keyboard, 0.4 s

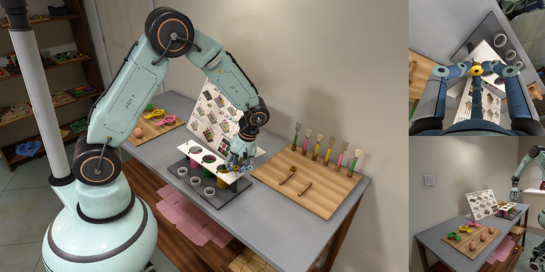R 100 634 744, -18 98 12, -82 -22 53, 23, tips 0 -19 146, 16 9 146, -18 10 146. Base. Camera 1596, -1 55 83, 100 2 0

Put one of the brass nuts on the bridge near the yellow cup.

> f14 s1 l1 x15 middle -1 -1 0
